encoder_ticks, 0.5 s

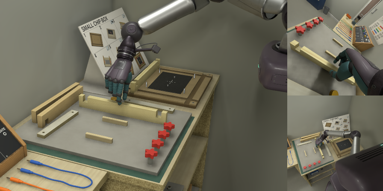R joints 34 85 62 76 -38 47 -75, 588 110 72, 0 0 -100, 2 100 0, 15, tips 15 25 124, 16 68 125, 6 43 74, -10 40 66, -22 39 59. Torso joints 845. Base. Camera 134 1230 630, 29 -87 -41, -94 -34 4
2436,3016,2757,2909,1619,2587,1200,15,15,25,124,16,68,125,6,43,74,-10,40,66,-22,39,59,845,0,0,2048

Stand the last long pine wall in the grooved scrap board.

2432,3033,2747,2903,1614,2571,1189,8,15,31,124,16,61,125,6,43,74,-10,40,66,-21,39,59,845,0,0,2048
